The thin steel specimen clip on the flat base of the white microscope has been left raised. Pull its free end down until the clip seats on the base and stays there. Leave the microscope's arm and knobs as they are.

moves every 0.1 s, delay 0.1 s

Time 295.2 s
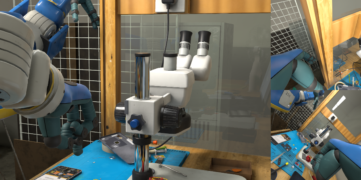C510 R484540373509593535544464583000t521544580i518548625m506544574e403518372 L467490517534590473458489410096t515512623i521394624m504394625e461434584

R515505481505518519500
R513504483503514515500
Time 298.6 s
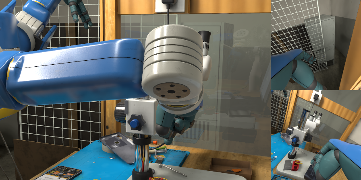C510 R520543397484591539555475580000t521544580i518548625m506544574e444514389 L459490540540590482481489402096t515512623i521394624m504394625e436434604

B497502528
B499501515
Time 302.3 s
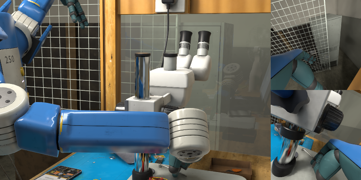C510 R527577438481591538550475583000t521544580i518548625m506544574e446534397 L457490546541590484487489401096t515512623i521394624m504394625e431434608

hold
hold
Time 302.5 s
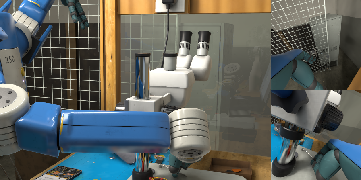C510 R527577438481591538550475583000t521544580i518548625m506544574e446534397 L457490546541590484487489401096t515512623i521394624m504394625e431434608

hold
R501499503500500499500
R503499504501499498500
R505499506502499498500
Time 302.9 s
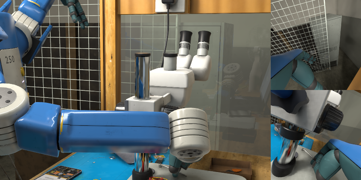C510 R527577438482591538549475583000t521544580i518548625m506544574e446534397 L457490545541590484487489401096t515512623i521394624m504394625e431434608

R506499507502499498500
R507499508502499498500i499500500
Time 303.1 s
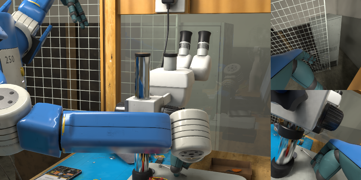C510 R529577439483590539548473583000t521544580i518548625m506544574e448535399 L457490545541590484487489401096t515512623i521394624m504394625e431434608

R507499509502499498500
R508500510502499497500i499504501
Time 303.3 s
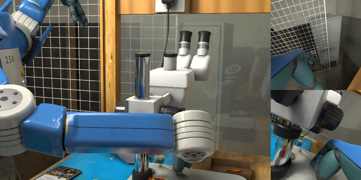C510 R530577441483590540547471583000t521544580i518543623m506544574e449535400 L457490545541590484487489401096t515512623i521394624m504394625e431434608

R509500512502499497500i499505502
R509500513502500497500
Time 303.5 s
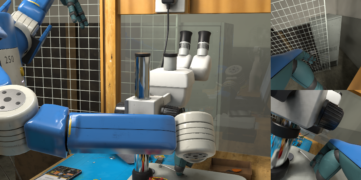C510 R531577442485590542546469583000t521544580i518542622m506544574e450536401 L457490545541590485487489401096t515512623i521394624m504394625e431434608

R508500513502500498500
R506500511502499498500i498508503
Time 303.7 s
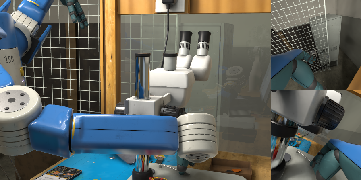C510 R533577444486589543546467583000t521543580i519540621m506544574e451536402 L457490545541590485487489401096t515512623i521394624m504394625e431434608

R505500510502499498500
R504500508502499497500i498510504
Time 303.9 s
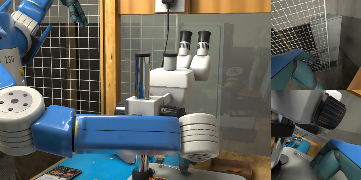C510 R534577446487589544545466583000t521543580i519539621m506544574e452536404 L457490545541590485487489401096t515512623i521394624m504394625e431434608

R503500506502499497500i498512504
Ri497513505
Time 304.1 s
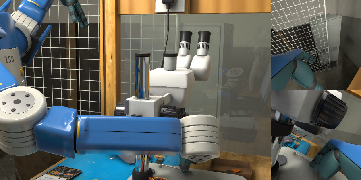C510 R534577446488588545543464583000t521543580i519540621m506544574e452537404 L457490545541590485487489401096t515512623i521394624m504394625e431434608

Ri497514505
Ri497514504
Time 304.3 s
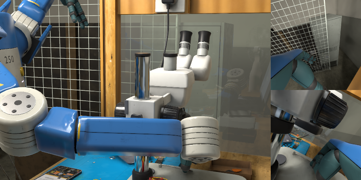C510 R535577446488588546543463582000t521543580i518541622m506544574e452537404 L457490545541590485487489401096t515512623i521394624m504394625e431434608

R501500504i496518505
hold
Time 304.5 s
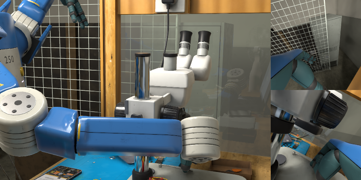C510 R534577446488588546543463583000t521544580i518542622m506544574e452537404 L457490545541590485487489401096t515512623i521394624m504394625e431434608

R500499501500501500500i496520505
R498497494500502500500i496521505
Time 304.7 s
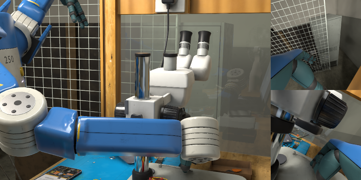C510 R534577446488588546543463583000t521543580i518543623m506544574e452537404 L457490545541590485487489401096t515512623i521394624m504394625e431434608

R497493485499503499500i496518505
R495487476499504499500i497517504
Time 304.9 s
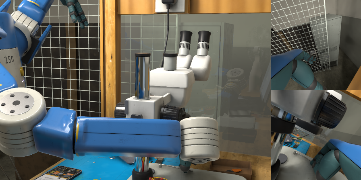C510 R534577444489588546544463582000t521544580i517550625m506544574e451537402 L457490545541590485487489401096t515512623i521394624m504394625e431434608

R494480469498505499500i497512502
R495476463498506499500i501496499
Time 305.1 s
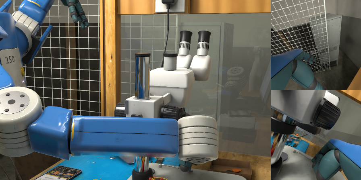C510 R533574439491589545546464581000t521544580i515562628m506544574e448535399 L457490546541590484487489401096t515512623i521394624m504394625e431434608

R496471462498506499500i502490498
R497469463498505499500i502490498
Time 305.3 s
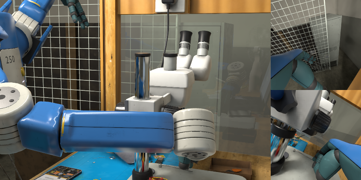C510 R533570432493589544549464580000t521544580i516559627m506544574e446532396 L457490546541590484487489401096t515512623i521394624m504394625e431434608

R498468467498504499500i501493498
R499470471498504499500
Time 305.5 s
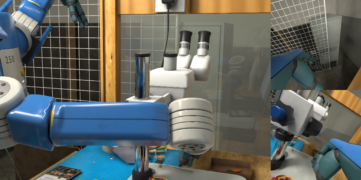C510 R533564424495590543551465578000t521544580i517551626m506544574e445528393 L457490545541590484487489401096t515512623i521394624m504394625e431434608

R498474475498503500500
R497477479499503500500
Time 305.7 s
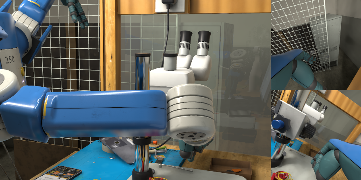C510 R533558419497591542553466577000t521544580i517547624m506544574e444525392 L457490545541590484487489401096t515512623i521394624m504394625e431434608

R497481483499502500500
R497485487
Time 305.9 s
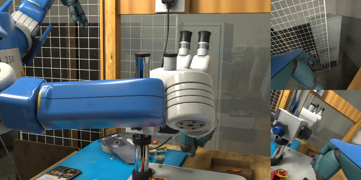C510 R532554415497591542555466577000t521544580i517546624m506544574e443523391 L457490545541590484487489401096t515512623i521394624m504394625e431434608

R498489492
hold
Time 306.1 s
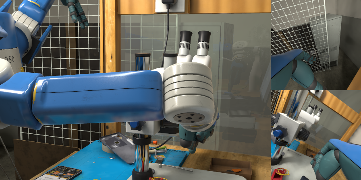C510 R532552412498591541555467577000t521544580i517546624m506544574e444521390 L457490545541590484487489401096t515512623i521394624m504394625e431434608

hold
R499498501500501500500
